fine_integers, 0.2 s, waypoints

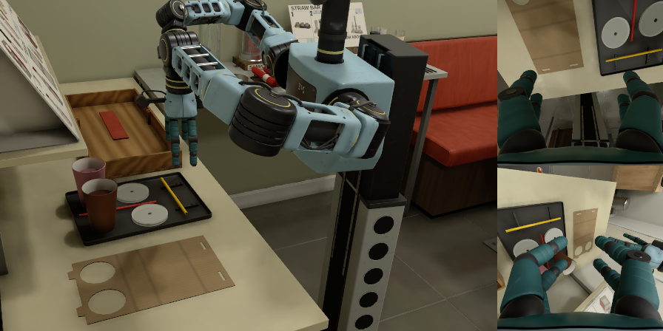R 366 -187 297, -4 69 -73, -19 71 68, 35, tips 19 -24 131, 19 27 132, -19 27 132, -19 -27 132. L 407 61 256, 0 0 -100, 0 -100 0, 112, tips 19 65 131, 19 -65 131, -19 -65 131, -19 65 131. Base. Camera 544 1107 769, -24 -85 -47, -97 24 5
36647,-18665,29686,-2930,28700,11472,3484,1858,-2382,13133,1857,2722,13160,-1857,2723,13160,-1857,-2721,13160,40701,6126,25559,-31403,4,-2,11170,1855,6477,13122,1857,-6500,13121,-1857,-6501,13121,-1857,6506,13118,0,0,0

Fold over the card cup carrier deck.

37572,-17999,29563,-2984,26850,13772,2640,1858,-2035,13137,1857,2122,13160,-1857,2123,13160,-1857,-2121,13160,41266,7070,23422,-31390,-270,12,9079,1855,5277,13123,1857,-5300,13121,-1857,-5301,13121,-1857,5306,13118,-10,-1,1
